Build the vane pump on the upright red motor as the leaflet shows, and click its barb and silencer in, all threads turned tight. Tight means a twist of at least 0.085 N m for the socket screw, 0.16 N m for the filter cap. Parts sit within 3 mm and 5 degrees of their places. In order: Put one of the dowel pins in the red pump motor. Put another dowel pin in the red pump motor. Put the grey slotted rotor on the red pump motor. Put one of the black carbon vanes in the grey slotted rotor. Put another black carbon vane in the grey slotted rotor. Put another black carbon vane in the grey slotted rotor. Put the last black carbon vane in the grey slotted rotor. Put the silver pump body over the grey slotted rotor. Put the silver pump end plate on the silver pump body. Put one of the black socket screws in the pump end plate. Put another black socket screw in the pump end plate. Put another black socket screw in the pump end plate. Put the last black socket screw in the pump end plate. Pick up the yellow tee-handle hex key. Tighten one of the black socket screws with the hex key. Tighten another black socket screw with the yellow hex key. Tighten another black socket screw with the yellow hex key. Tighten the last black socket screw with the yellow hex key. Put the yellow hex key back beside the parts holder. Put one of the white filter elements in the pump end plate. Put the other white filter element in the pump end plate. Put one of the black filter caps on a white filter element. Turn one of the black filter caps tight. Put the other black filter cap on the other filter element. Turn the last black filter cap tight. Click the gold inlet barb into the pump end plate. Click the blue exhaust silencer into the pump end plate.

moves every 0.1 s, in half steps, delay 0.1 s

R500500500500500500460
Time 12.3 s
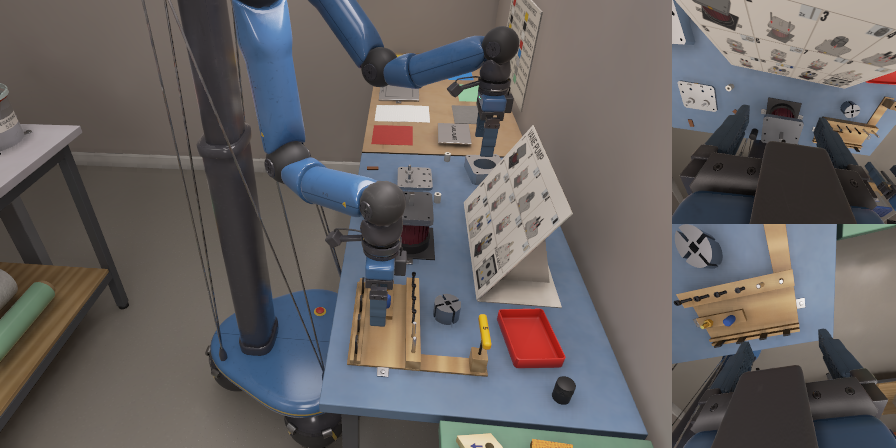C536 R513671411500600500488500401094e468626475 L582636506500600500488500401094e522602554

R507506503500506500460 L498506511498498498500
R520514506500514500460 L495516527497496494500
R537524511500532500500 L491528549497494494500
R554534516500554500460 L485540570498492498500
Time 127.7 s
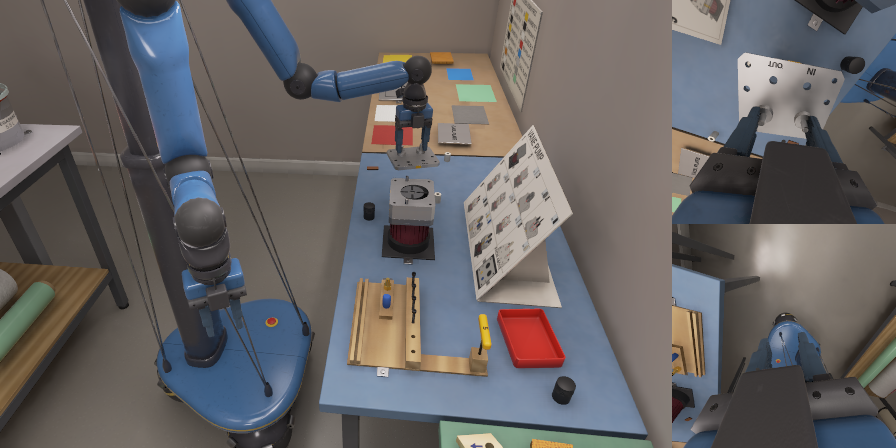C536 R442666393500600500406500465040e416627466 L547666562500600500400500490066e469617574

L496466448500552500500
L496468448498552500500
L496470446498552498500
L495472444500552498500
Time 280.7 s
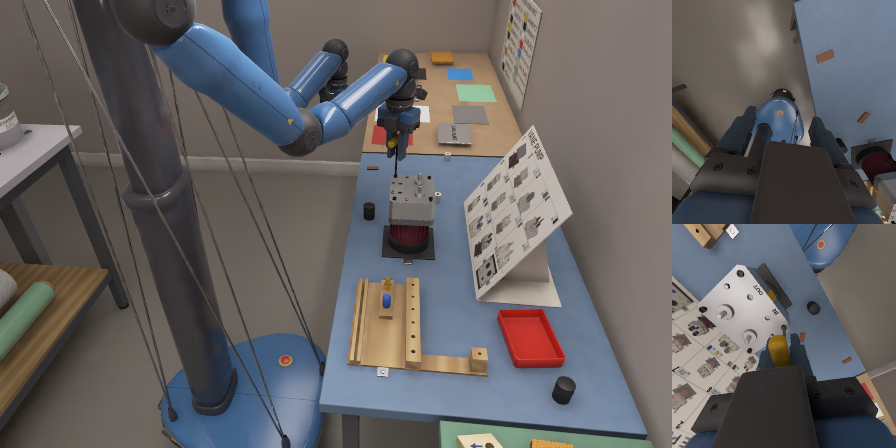C536 R532649521499600499415499552019e475606468 L493666604500600500582500442077e449627541

R500498500500390500500
R500498500500386500500
R500498500500386500500
R500500500500388500500
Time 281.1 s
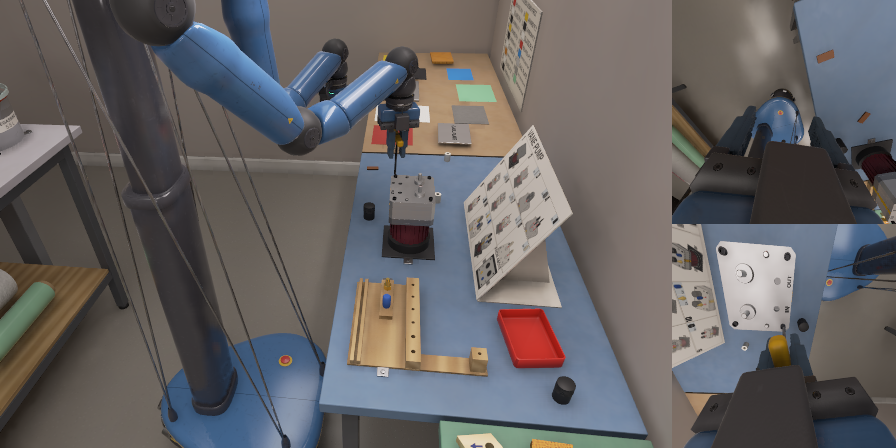C536 R532649521500600499403499477019e475605468 L493666604500600500582500442077e449627541

R500500500500388500500
R500500500500386500500
R500500500500386500500
R500500498500386500500
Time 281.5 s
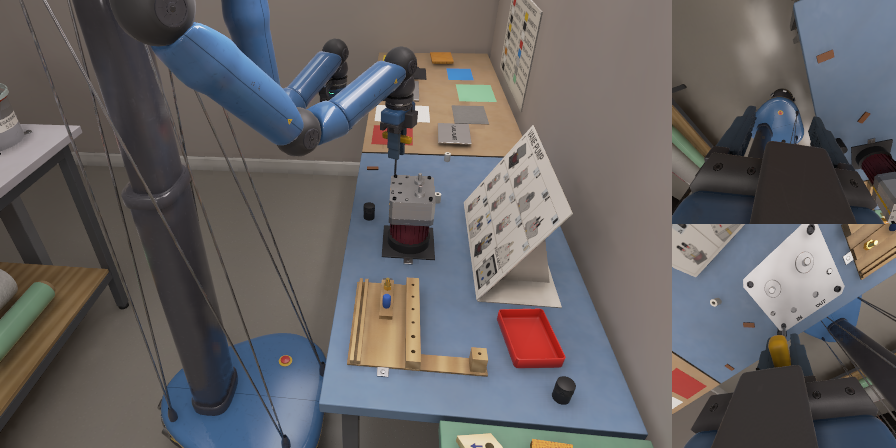C536 R532649521501600499455499411019e474606468 L493666604500600500582500442077e449627541

R500498498500386500500
R500498500500386500500
R500500500500388500500
R500500500500388500500
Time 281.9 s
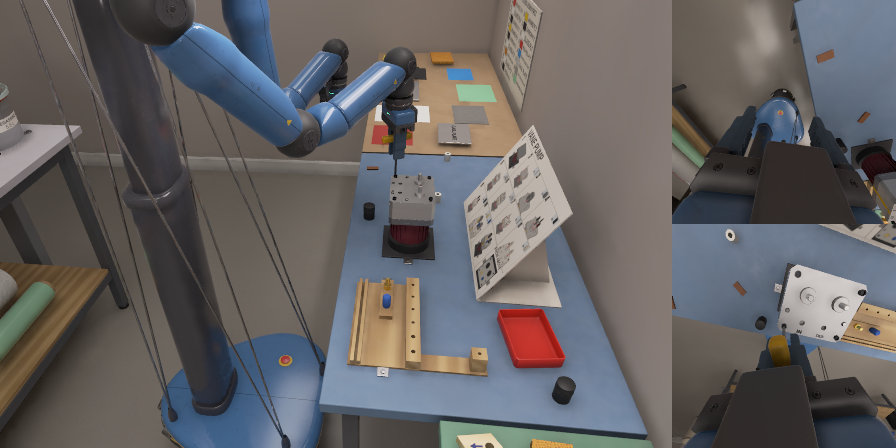C536 R532649521501600500540499409019e474606468 L493666604500600500582500442077e449627541

R500498500500386500500
R498498500500386500500
R498500500500386500500
R500500498500386500500
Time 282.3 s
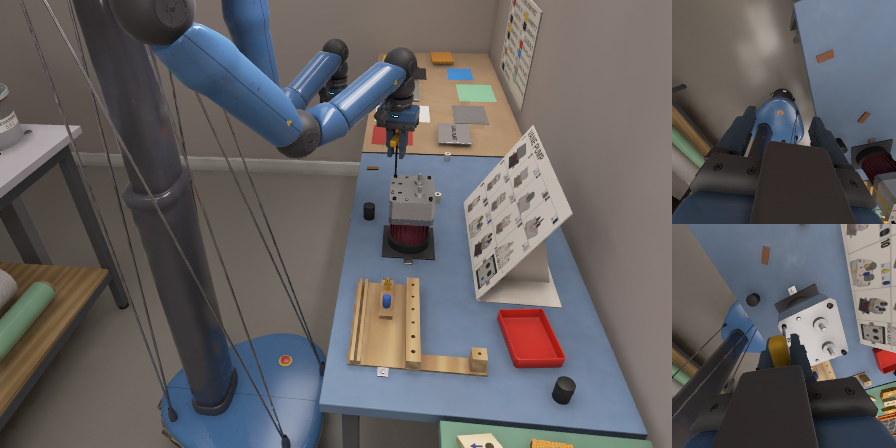C536 R532649521501600501596499472019e474606467 L493666604500600500582500442077e449627541

R500498500500386500500
R500498500500386500500
R500500500500386500500
R500500500500388500500
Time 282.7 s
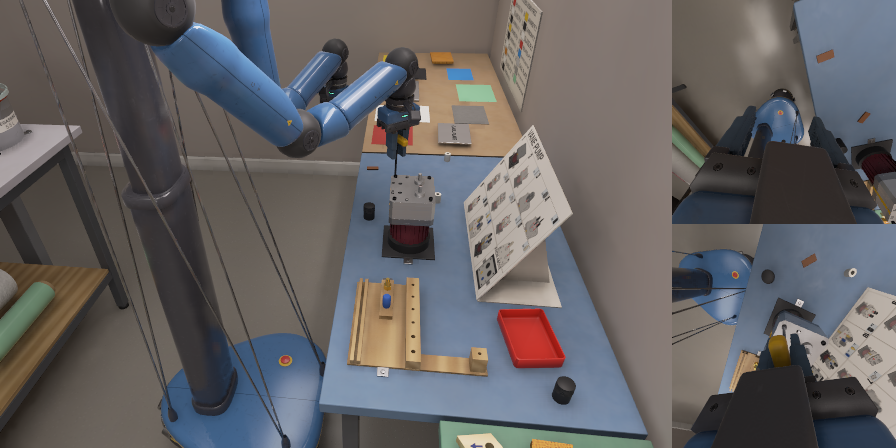C536 R532649521500600501583500556019e474606467 L493666604500600500582500442077e449627541

R500500500500388500500
R500502498500394500500
R500504498500434500500
R500508500502478500500
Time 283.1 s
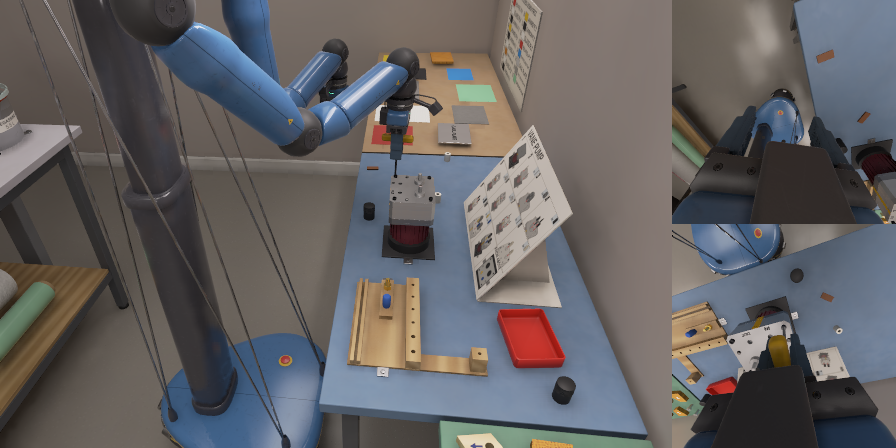C536 R532649521499600500513500599019e475606468 L493666604500600500582500442077e449627541

hold
R498502500500500500500
hold
hold
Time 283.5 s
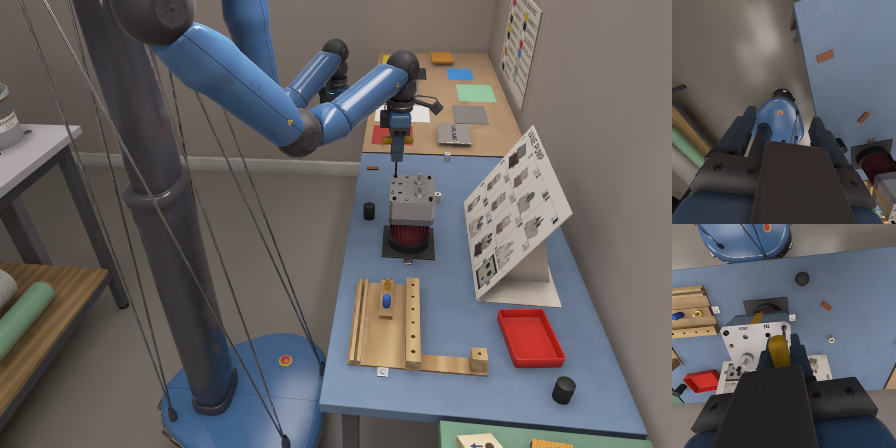C536 R532650521499600501503499600019e475606467 L493666604500600500582500442077e449627541

R498500500500548500500
R498500500500596500500
R498500500500610500500
R498500500500612502500
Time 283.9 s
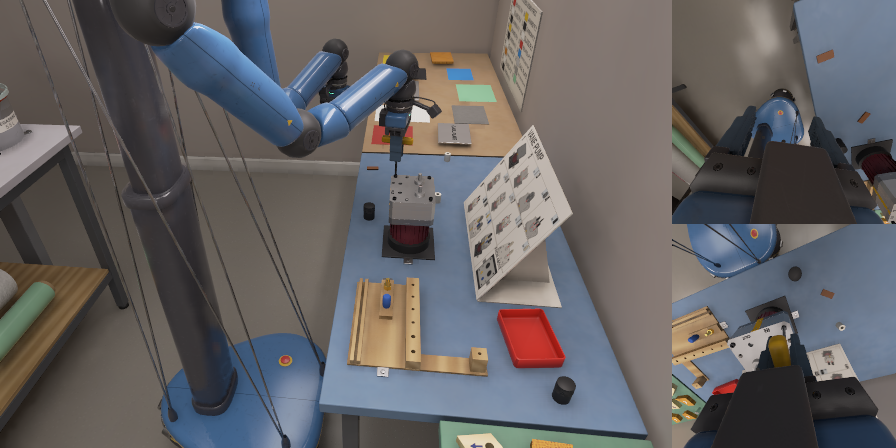C536 R532650521500600501538499593019e474606467 L493666604500600500582500442077e449627541

R498500500500612502500
R498500500500612500500
R498500500500612500500
R498500500500610502500
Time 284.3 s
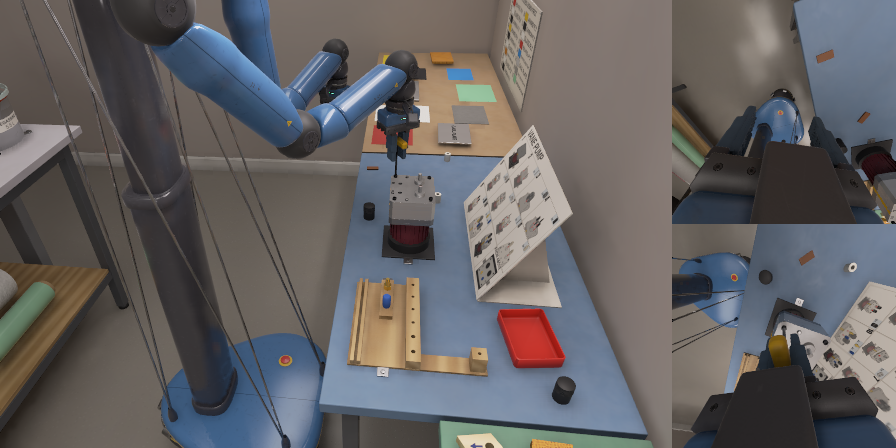C536 R532650521501600501595499531019e474607467 L494666604500600500582500442077e449627541

R498500500500610502500
R500500498500612500500
R498500498500612500500
R498500498500612502500
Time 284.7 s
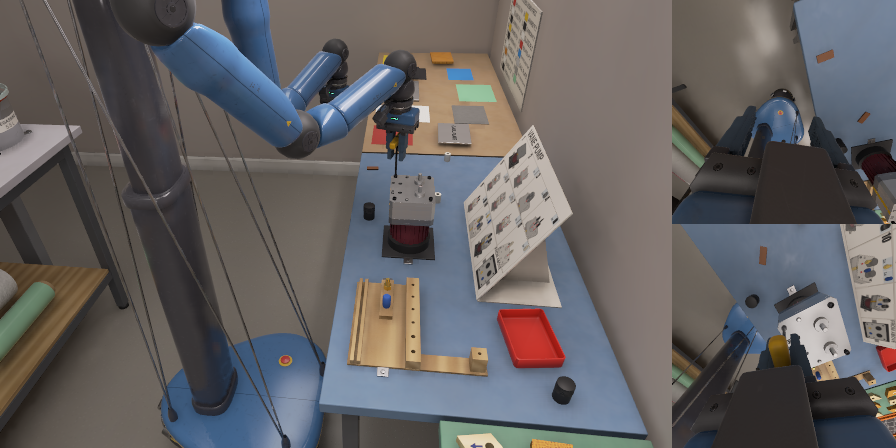C536 R532650521501600501586499449019e474607467 L493666604500600500582500442077e449627541

R498500500500612502500
R498500500500612502500
R498500498500612500500
R498500498500612502500
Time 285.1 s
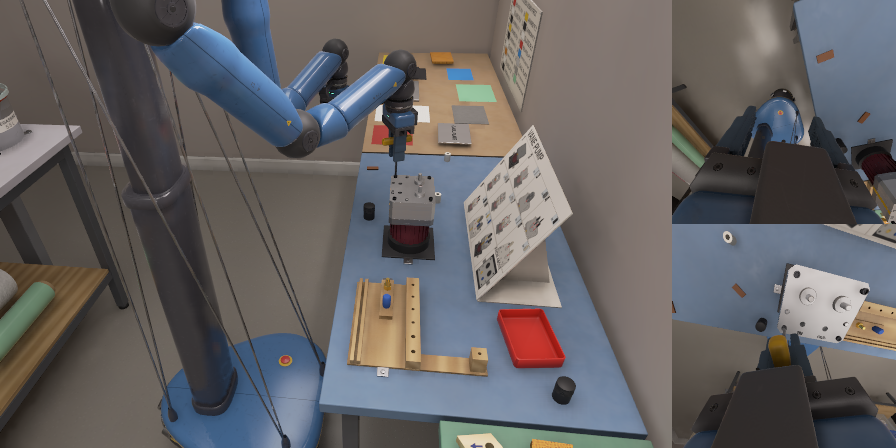C536 R532650521501600500517500401019e474606467 L494666604500600500582500442077e449627541

R498500500500610502500
R498500500500610502500
R498500500500612502500
R498500500500612502500
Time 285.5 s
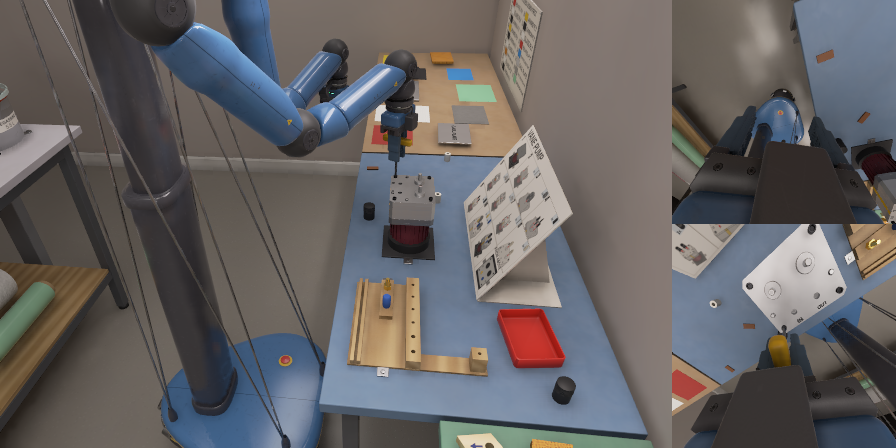C536 R532651521501600499437500423019e474606468 L493666604500600500582500442077e449627541

R496500501500612500500
R496500501500612500500
R498500500500612502500
R498500500500604502500
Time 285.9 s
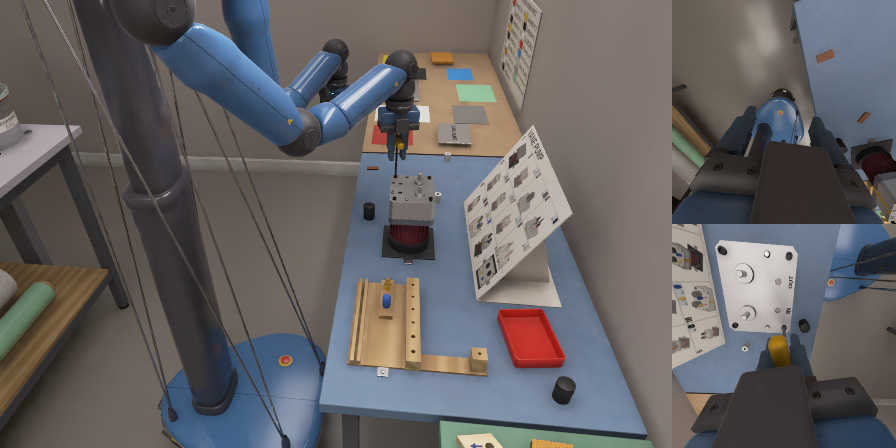C536 R532651521500600499400500498019e474606468 L494666604500600500582500442077e449627541

R498500500500566502500
hold
hold
hold
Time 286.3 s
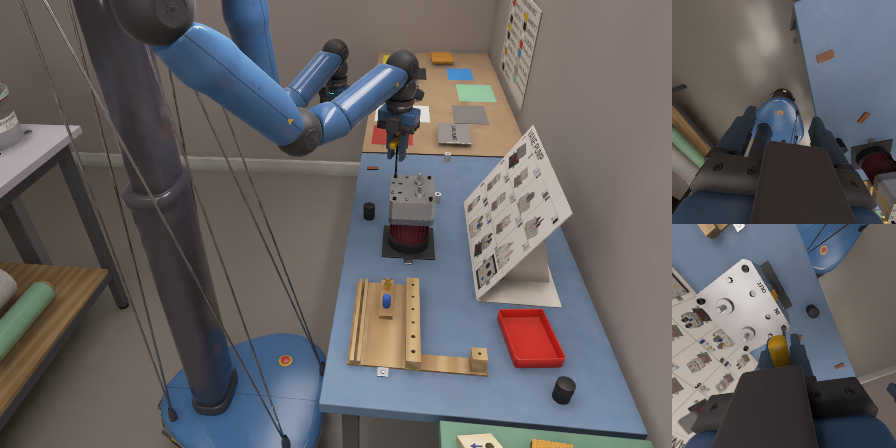C536 R532651521499600499411499545019e475606468 L493666604500600500582500442077e449627541

R498498500500498500500
R498498500500492500500
hold
hold
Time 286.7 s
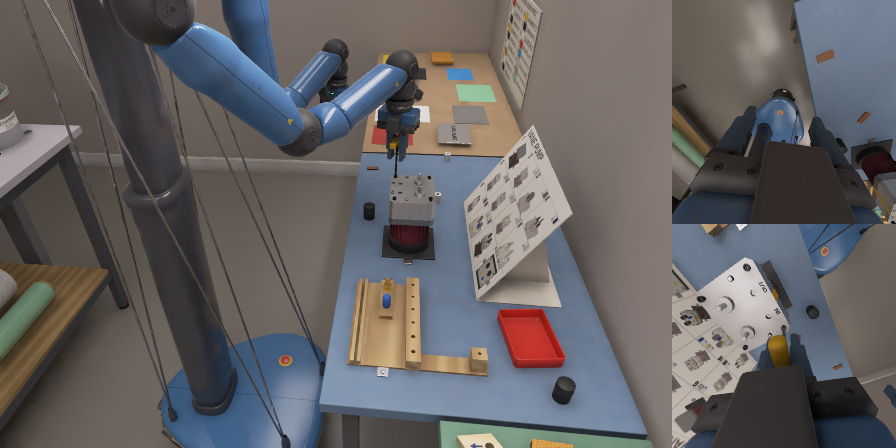C536 R532651521499600499409500542019e474606468 L493666604500600500582500442077e449627541

R500484500500482502500
R504470499500458502500
R511468496500430500500
R517474493500406500500
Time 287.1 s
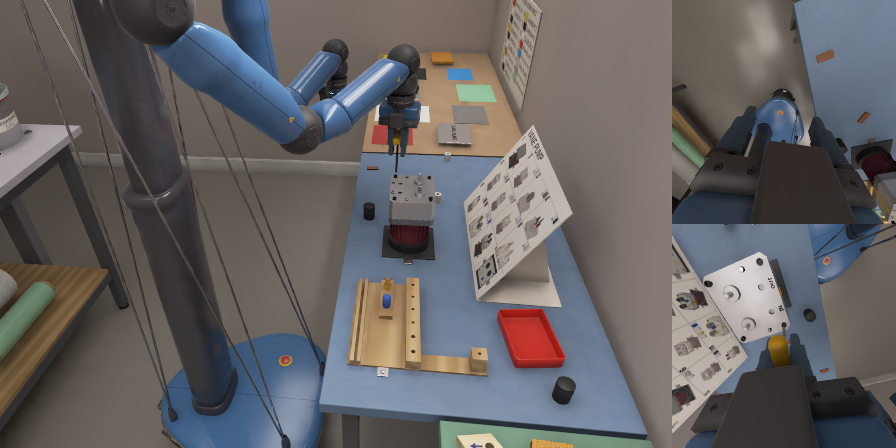C536 R532647521499600499402499520019e475605468 L493666604500600500582500442077e449627541

R520478490500396500500
R522480486500392500500
R523482483500392500500
R523484483500394500500
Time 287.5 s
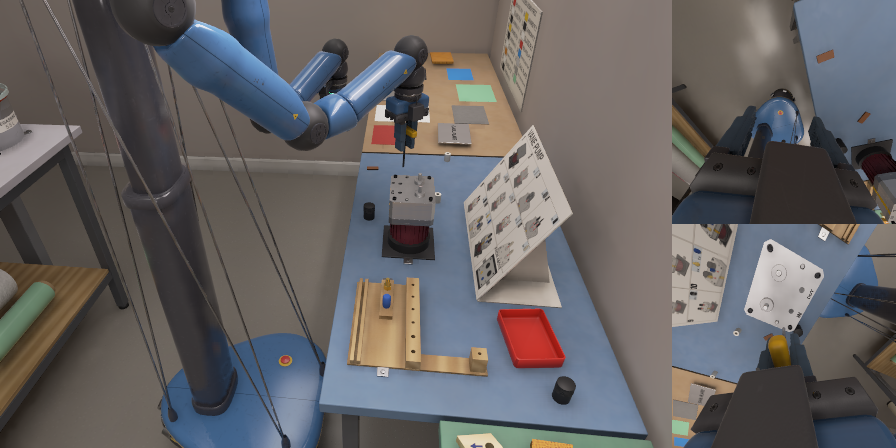C536 R537642518500600499417499444019e478603468 L493666604500600500582500442077e449627541

R523488481500392500500
R522490477500392500500
R520492476500394500500
R519494474500392500500
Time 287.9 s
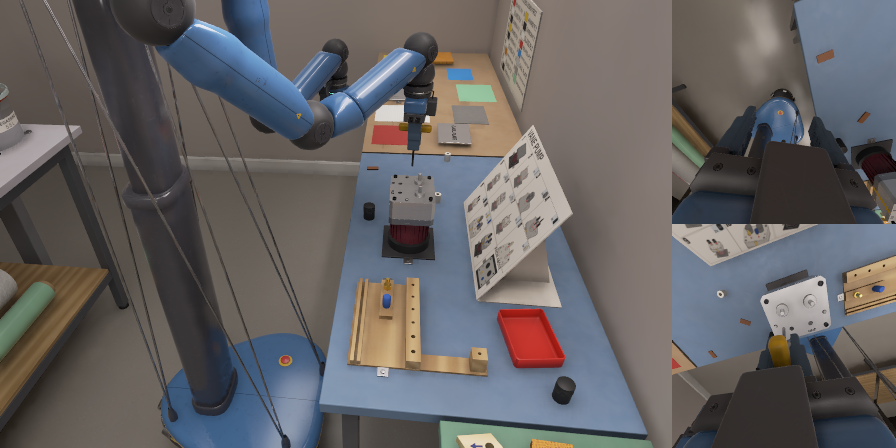C536 R542639514501600499485499401019e481602467 L493666604500600500582500442077e449627541

R517498474500392500500
R515500473500392500500
R515500471500392500500
R513502471500392500500
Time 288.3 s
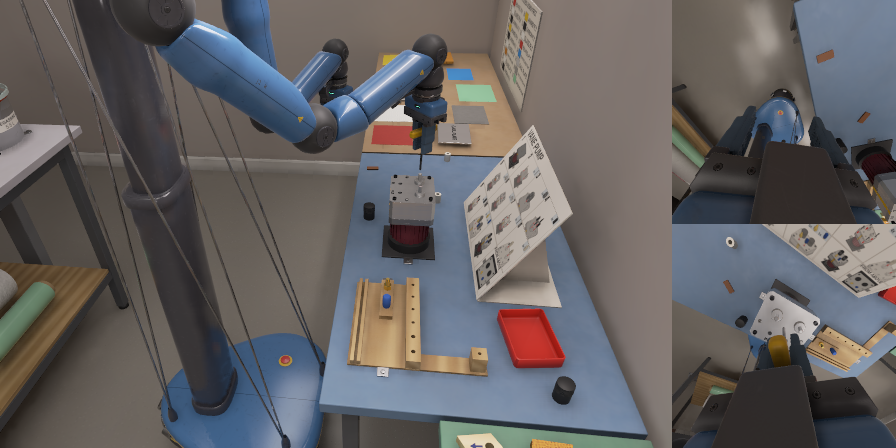C536 R546639508501600500563499423019e482602464 L493666604500600500582500442077e449627541

R511506471500394500500
R509506472500394500500
R509508472500392500500
R509510472500392500500
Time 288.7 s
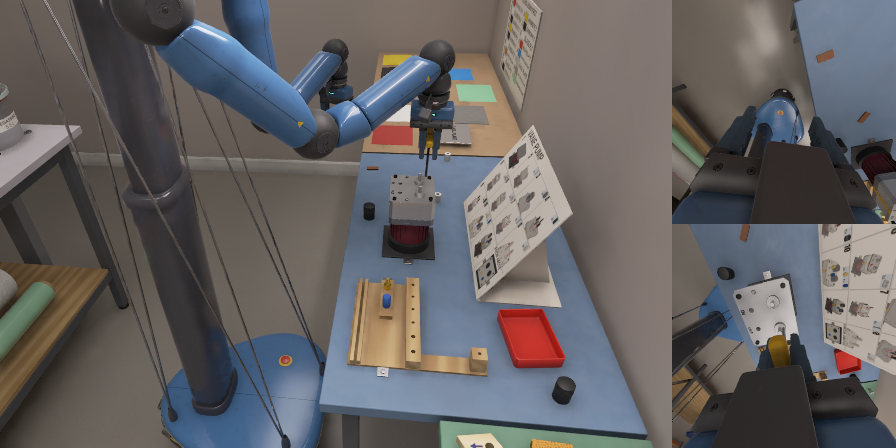C536 R549640502500600501600500494019e483604461 L493666604500600500582500442077e449627541

R507512472500392500500
R505514471500392500500
R503516473500392498500
R503516475500396498500
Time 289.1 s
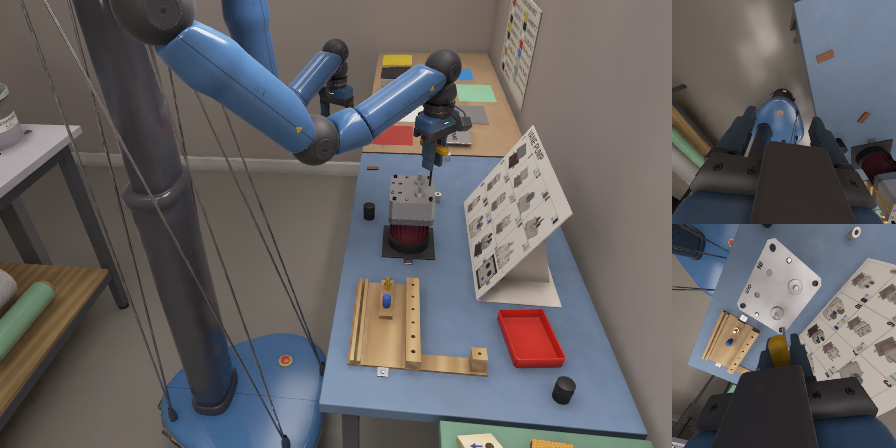C536 R550643495499600501572500570019e483605457 L493666604500600500582500442077e449627541

R501516484500416500500
R500514492500442500500
R499510496500470500500
R500506498500490500500
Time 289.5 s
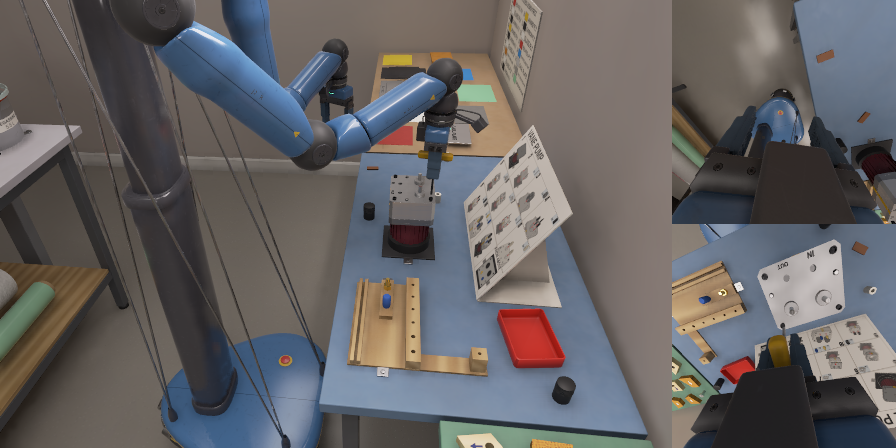C536 R550647492499600501524500597019e482607455 L493666604500600500582500442077e449627541

hold
hold
hold
R500502500
R500506500
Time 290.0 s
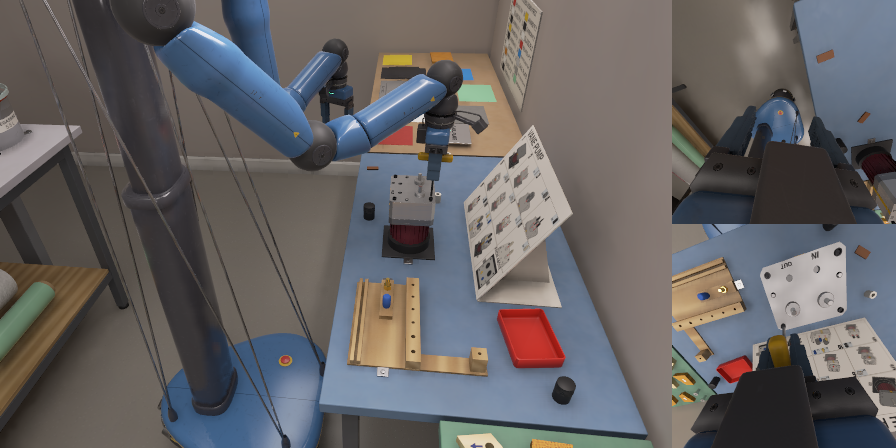C536 R550648492499600501522499598019e482607455 L493666604500600500582500442077e449627541

R500508498500500502500
R500510498
hold
hold
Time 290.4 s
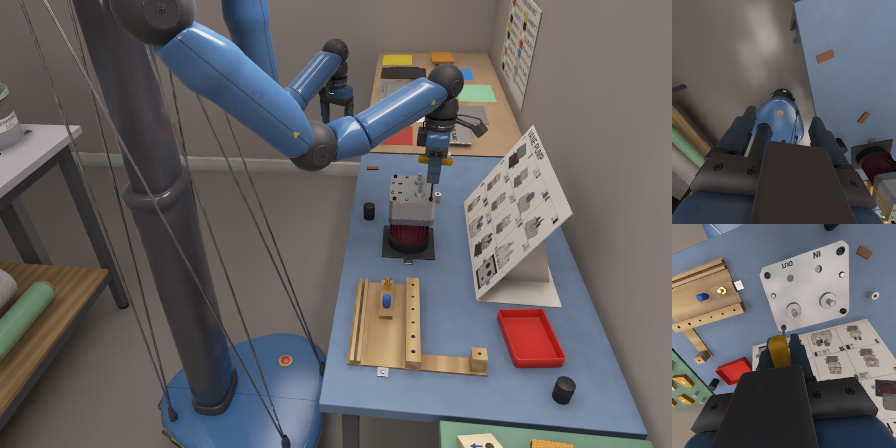C536 R551650492498600501522500598019e482607455 L493666604500600500582500442077e449627541

hold
R500500500500540500500
R500500500500582500500
R500500500500598498500
R500500500500604498500
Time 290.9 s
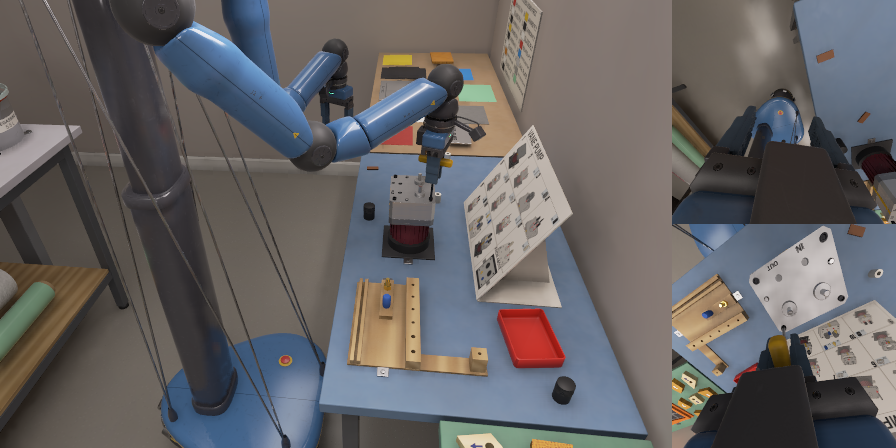C536 R551650492499600501550500586019e482607454 L493666604500600500582500442077e449627541

R500500500500608500500
R500500500500608500500
R500500500500608500500
R500500500500608500500
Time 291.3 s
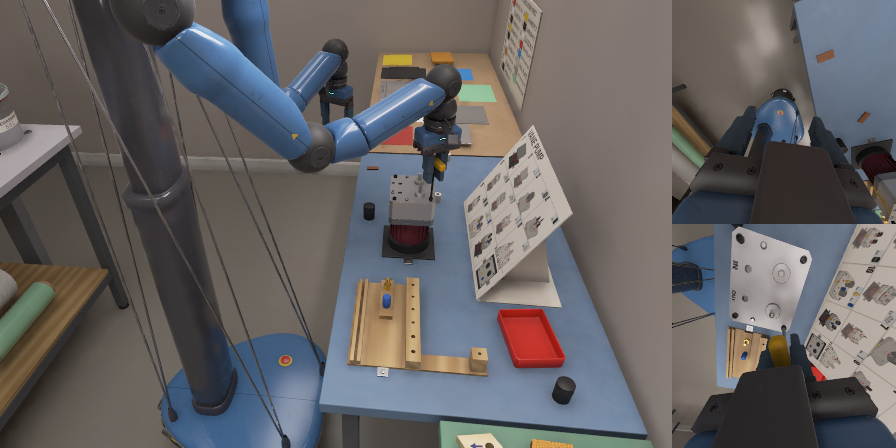C536 R550650492500600501598499522019e481608454 L493666604500600500582500442077e449627541

R500500500500606500500
R500500500500608500500
R500500500500608500500
R500500500500608500500
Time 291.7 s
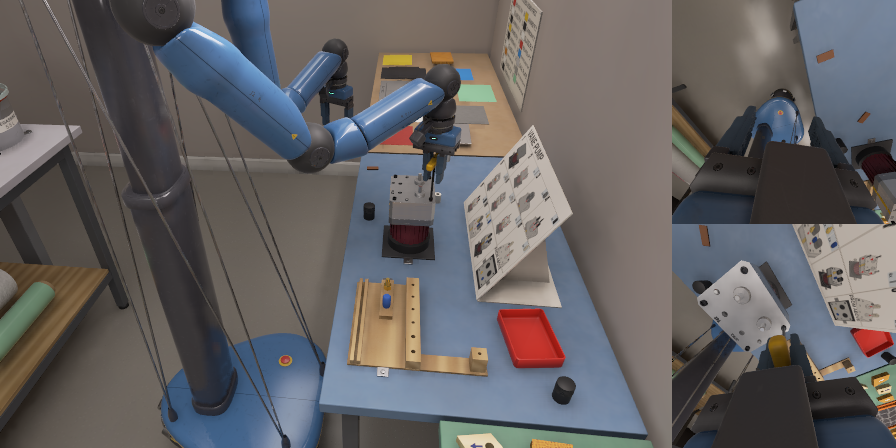C536 R551650492501600500582499443019e481608454 L493666604500600500582500442077e449627541

R500500500500608500500
R500500500500606500500
R498500500500608500500
R498500500500608500500
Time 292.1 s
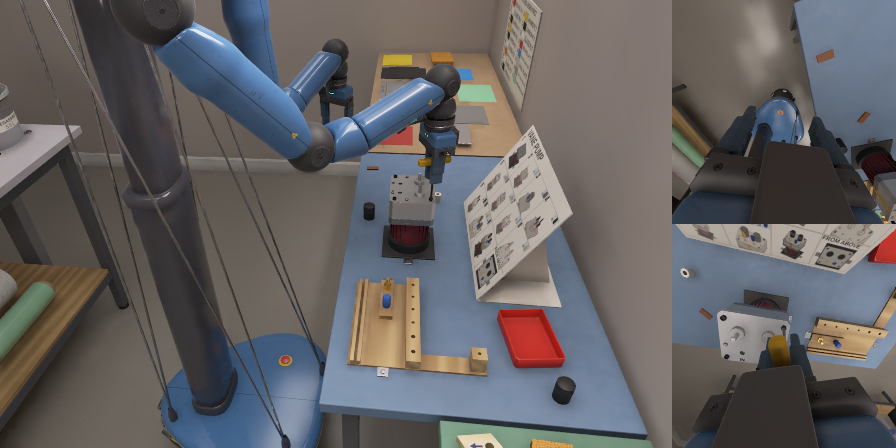C536 R551650492501600499514499401019e481608455 L493666604500600500582500442077e449627541

R500500500500608500500
R500500500500608500500
R500500500500608500500
R500500500500608500500
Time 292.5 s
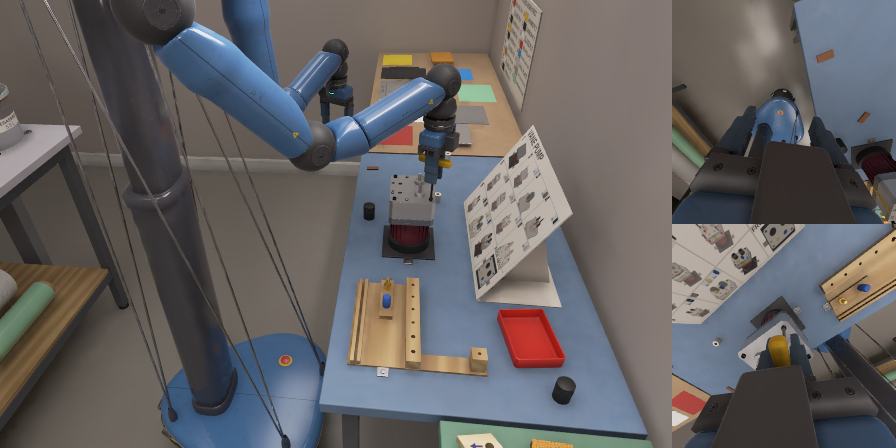C536 R551650492500600499436499423019e482607455 L493666604500600500582500442077e449627541

R498500500500606500500
R498500500500608500500
R498500500500608500500
R500500500500608500500
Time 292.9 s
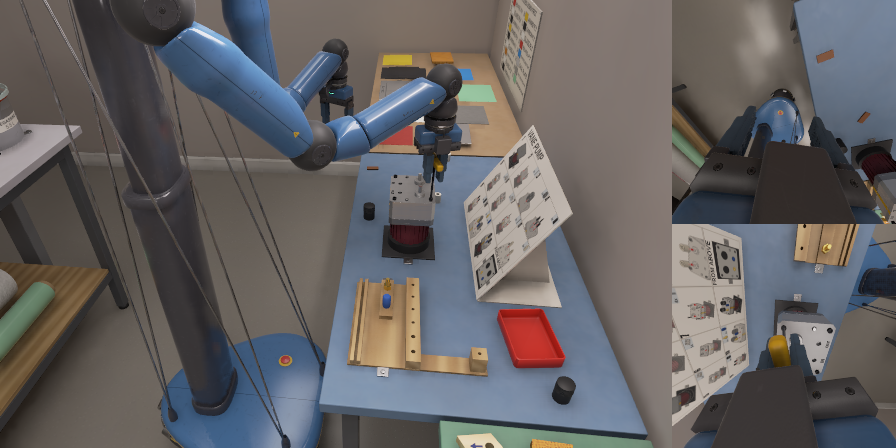C536 R550650492499600499400499496019e482607455 L493666604500600500582500442077e449627541

R500500500500608500500
R500500502500600500500
R500494502500558500500
R500490500500506500500
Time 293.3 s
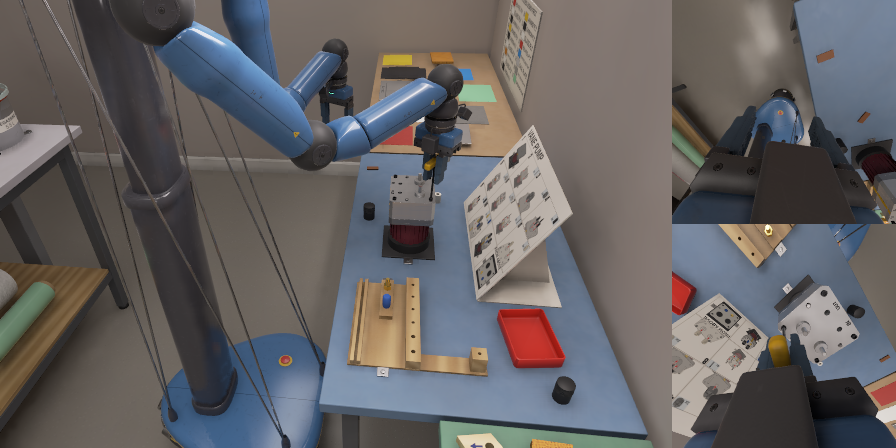C536 R550650492498600500428499569019e482607455 L493666604500600500582500442077e449627541

R500490500500450500500
R498496500500406500500
R498498500500390500500
R500500500500388500500
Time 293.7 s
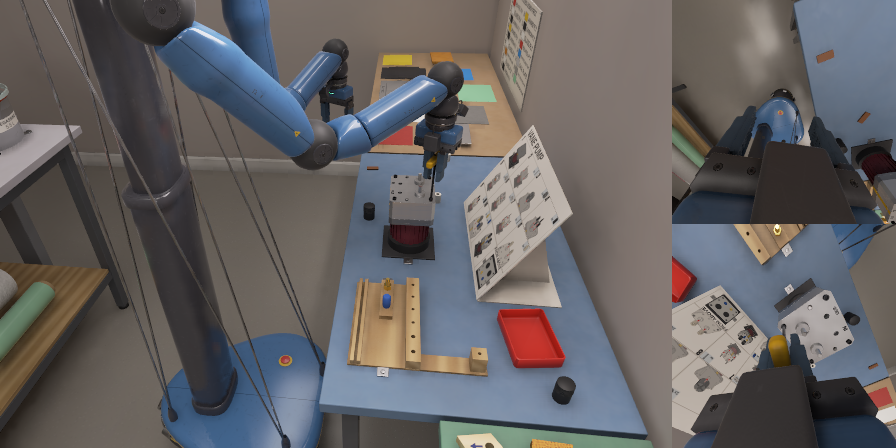C536 R550648492499600499410499544019e482607455 L493666604500600500582500442077e449627541

R500500500500388500500
R500500500500386500500
R500498500500386500500
R500498500500388500500
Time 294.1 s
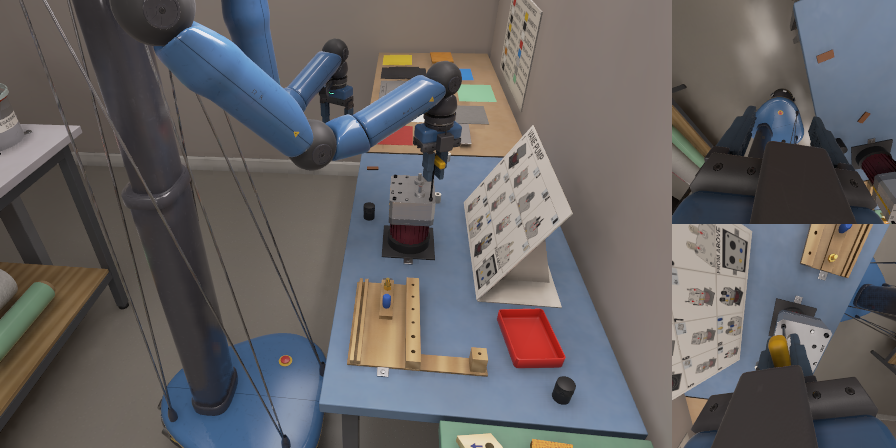C536 R550649492500600498409499459019e482607455 L493666604500600500582500442077e449627541

R500498500500386502500
R500500498500386502500
R500500498500386500500
R500500500500386500500
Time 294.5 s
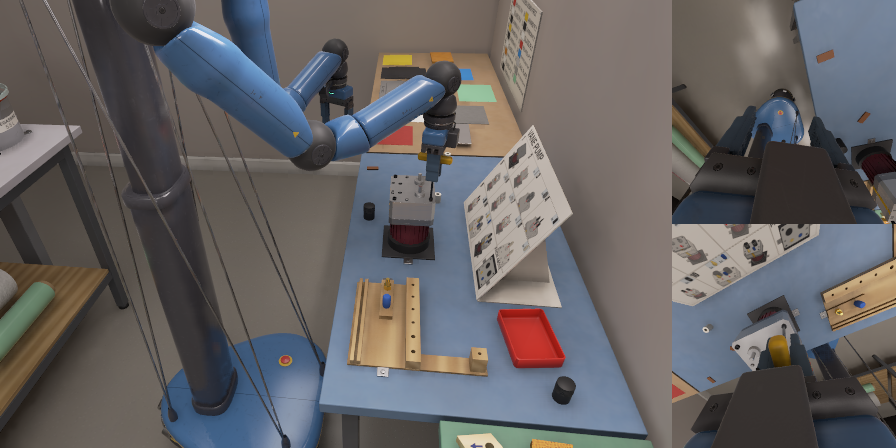C536 R551648492501600499472499404019e482607455 L493666604500600500582500442077e449627541

R500498500500386500500
R500498500500388500500
R498500500500388500500
R498500500500386500500
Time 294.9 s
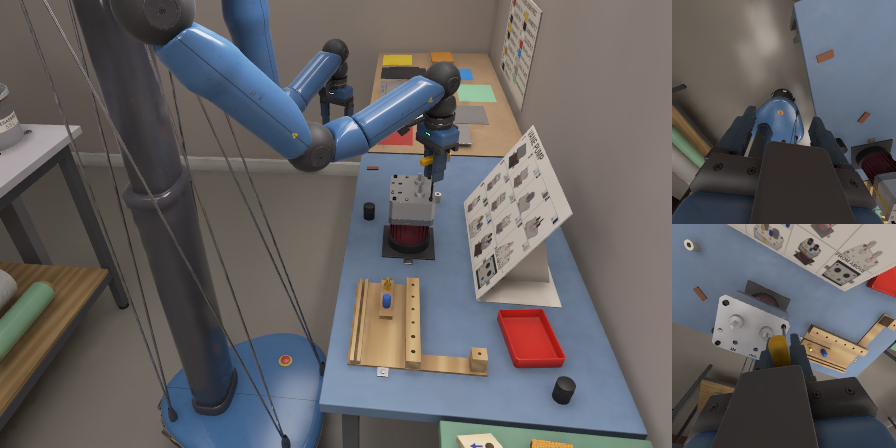C536 R551648492502600500556499417019e481608455 L493666604500600500582500442077e449627541

R500500500500386500500
R500500500500386500500
R500498500500386500500
R500498500500386500500
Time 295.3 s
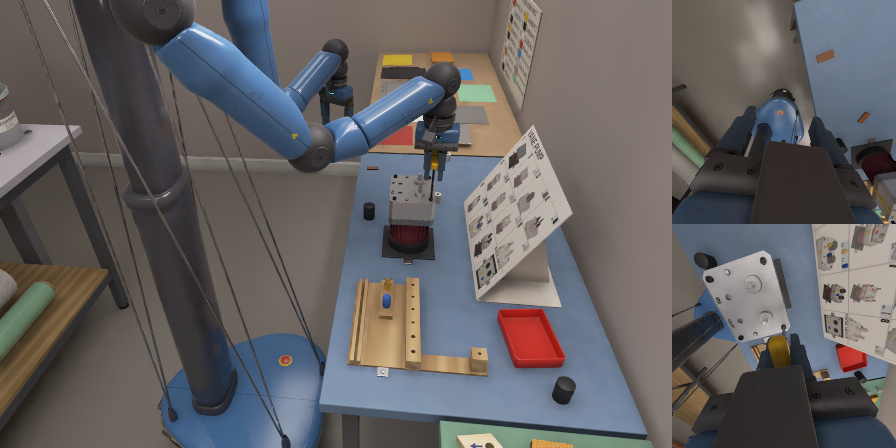C536 R551648492501600501599499490019e481608454 L493666604500600500582500442077e449627541

R500500498500386500500
R498500498500386500500
R498500500500388500500
R500500500500396500500
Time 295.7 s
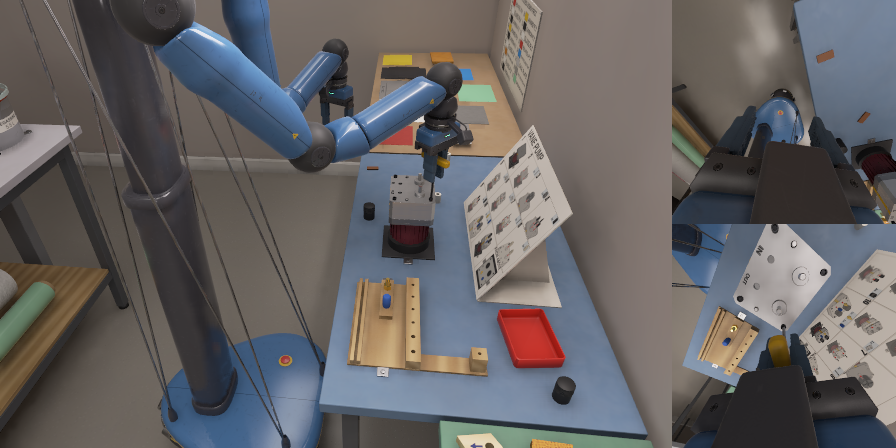C536 R550648492500600501571499570019e482607454 L493666604500600500582500442077e449627541

R500504500500434500500
R500508500
R500506500
R500502500500500500500
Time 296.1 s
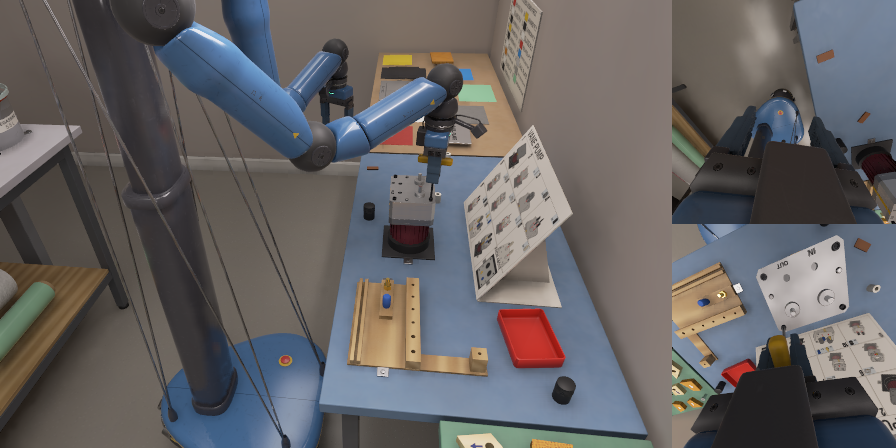C536 R550650492499600501528499596019e482607454 L493666604500600500582500442077e449627541

hold
hold
R500500500500550500500
R500500500500598500500
R500500500500612500500
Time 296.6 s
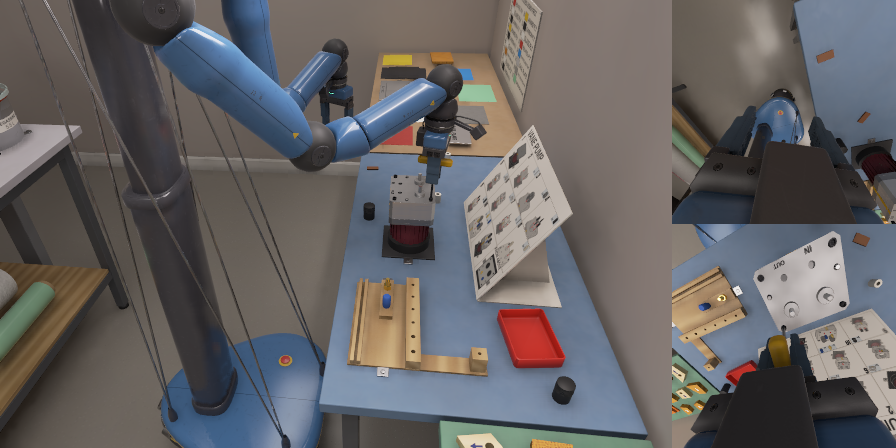C536 R550650492499600501543500590019e482607454 L493666604500600500582500442077e449627541

R500500500500614500500
R500500500500614500500
R500500500500614500500
R500500500500616500500
